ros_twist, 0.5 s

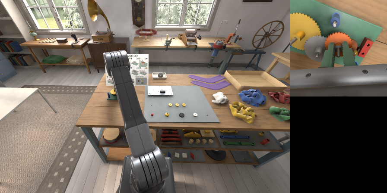R 706 230 69, 0 0 -100, 44 -90 0, 15. Base. Head 3 41. Camera -83 5 679, 75 3 -66, 5 -100 0

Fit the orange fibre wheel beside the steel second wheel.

twist: {linear: {x: 0.000, y: 0.000, z: -0.002}, angular: {x: 0.00, y: 0.00, z: -0.01}}
gripper: {position: 0.028}
cmd_vel: {linear: {x: 0.000, y: 0.000}, angular: {z: 0.000}}
head: {pan: 0.00, tilt: 0.00}
